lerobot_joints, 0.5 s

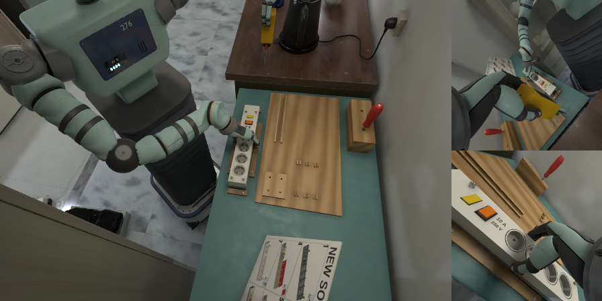R joints 61 4 -82 81 46 -73 86, 379 163 48, -1 -1 -100, 81 58 -2, 55, tips 12 7 105, 17 74 105, 4 74 105. L joints -39 72 58 118 156 -110 -18, 220 445 325, 0 0 -100, -44 90 0, 37, tips 13 -14 105, 17 -64 105, 4 -63 105. Torso joints 370. Base. Camera 731 -160 819, -42 28 -86, 68 73 -9
{"right_j1.pos": 60.9, "right_j2.pos": 4.0, "right_j3.pos": -82.4, "right_j4.pos": 80.7, "right_j5.pos": 45.8, "right_j6.pos": -73.5, "right_j7.pos": 85.6, "right_grip.pos": 68, "right_thumb_x.pos": 12.4, "right_thumb_y.pos": 6.8, "right_thumb_z.pos": 104.6, "right_index_x.pos": 17.5, "right_index_y.pos": 73.6, "right_index_z.pos": 105.2, "right_middle_x.pos": 3.6, "right_middle_y.pos": 74.2, "right_middle_z.pos": 105.2, "left_j1.pos": -39.1, "left_j2.pos": 72.1, "left_j3.pos": 57.7, "left_j4.pos": 118.1, "left_j5.pos": 156.2, "left_j6.pos": -109.9, "left_j7.pos": -18.2, "left_grip.pos": 46, "left_thumb_x.pos": 13.0, "left_thumb_y.pos": -13.6, "left_thumb_z.pos": 104.7, "left_index_x.pos": 17.4, "left_index_y.pos": -64.2, "left_index_z.pos": 105.2, "left_middle_x.pos": 3.5, "left_middle_y.pos": -62.5, "left_middle_z.pos": 104.9, "t1.pos": 369.8, "forward.pos": 0.0, "left.pos": 0.0, "turn_left.pos": 0.0}

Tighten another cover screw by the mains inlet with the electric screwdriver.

{"right_j1.pos": 60.2, "right_j2.pos": 3.8, "right_j3.pos": -82.8, "right_j4.pos": 79.9, "right_j5.pos": 44.8, "right_j6.pos": -72.3, "right_j7.pos": 85.3, "right_grip.pos": 49, "right_thumb_x.pos": 13.5, "right_thumb_y.pos": 30.6, "right_thumb_z.pos": 101.5, "right_index_x.pos": 17.0, "right_index_y.pos": 58.6, "right_index_z.pos": 104.2, "right_middle_x.pos": 4.0, "right_middle_y.pos": 67.0, "right_middle_z.pos": 104.1, "left_j1.pos": -39.2, "left_j2.pos": 72.1, "left_j3.pos": 57.9, "left_j4.pos": 118.2, "left_j5.pos": 156.3, "left_j6.pos": -110.0, "left_j7.pos": -18.1, "left_grip.pos": 28, "left_thumb_x.pos": 15.6, "left_thumb_y.pos": -36.6, "left_thumb_z.pos": 99.7, "left_index_x.pos": 17.0, "left_index_y.pos": -48.3, "left_index_z.pos": 101.4, "left_middle_x.pos": 3.5, "left_middle_y.pos": -57.7, "left_middle_z.pos": 103.8, "t1.pos": 370.0, "forward.pos": 0.0, "left.pos": -0.1, "turn_left.pos": 0.0}
